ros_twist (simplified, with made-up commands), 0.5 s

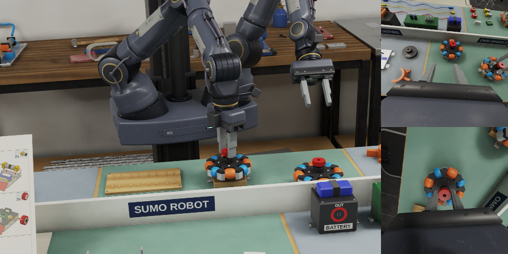R 523 9 86, 0 0 -100, 96 29 0, 31. L 498 273 178, 75 -14 -65, -18 -98 0, 45. Base. Camera 1892 -384 717, -91 20 -37, 23 97 -5

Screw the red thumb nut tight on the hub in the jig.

right_twist: {linear: {x: 0.001, y: 0.001, z: -0.001}, angular: {x: -0.01, y: 0.00, z: -1.81}}
right_gripper: {position: 0.046}
left_twist: {linear: {x: 0.000, y: 0.000, z: 0.000}, angular: {x: 0.00, y: 0.00, z: 0.00}}
left_gripper: {position: 0.045}
cmd_vel: {linear: {x: 0.000, y: 0.000}, angular: {z: 0.000}}
